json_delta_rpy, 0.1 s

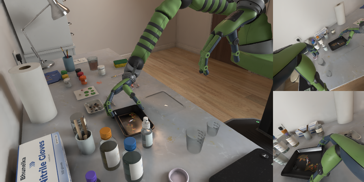R 838 -180 21, 14 78 -61, 98 -18 0, 109, tips 15 -25 142, 24 99 144, 6 98 144. L 602 52 242, 0 0 -100, -100 0 0, 118, tips 15 27 141, 23 -110 144, 6 -110 144. Camera 1056 405 464, -37 -79 -49, -88 46 -8

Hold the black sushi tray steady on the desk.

{"right": {"position": {"x": -0.5, "y": 0.6, "z": -0.3}, "grip": 0.96, "thumb": {"thumb_x": -0.1, "thumb_y": -0.7, "thumb_z": -1.1}, "index": {"index_x": 0.0, "index_y": 1.3, "index_z": 0.0}, "middle": {"middle_x": 0.0, "middle_y": 1.2, "middle_z": 0.0}}, "left": {"position": {"x": 5.0, "y": -19.6, "z": -9.0}}}
